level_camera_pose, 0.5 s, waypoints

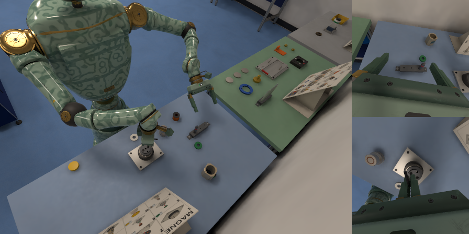R -42 732 360, 0 100 0, -1 0 -100, 4. L 224 695 557, 42 57 -71, -86 0 -51, 110. Base. Camera 855, 9 82 56, 99 -10 0
R490683340500600500499500400004 L556674389542557429414500449110 B500500500

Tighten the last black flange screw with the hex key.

R489683339500600500414500450000
